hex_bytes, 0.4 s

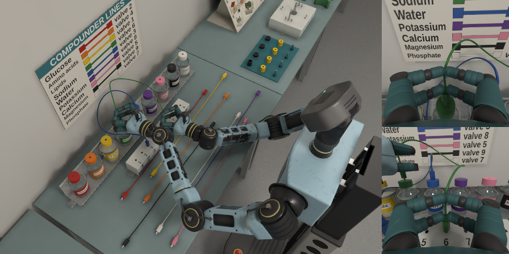R -111 1164 843, -85 1 53, 53 2 85, 0, tips 19 -6 109, 19 7 109, -19 9 109, -19 -9 109. L -278 1087 795, -85 5 52, 52 3 85, 0, tips 19 5 109, 19 -8 109, -19 -9 109, -19 9 109. Base. Camera 1281, 1 83 56, 100 -1 0

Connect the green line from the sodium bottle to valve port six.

76280D802800800800FFF8008157EE8007EA7EF8007E27EA8008147F776280D806800800800FFF8007F27F080081F7E280082A7EA8007DE7ED800800800
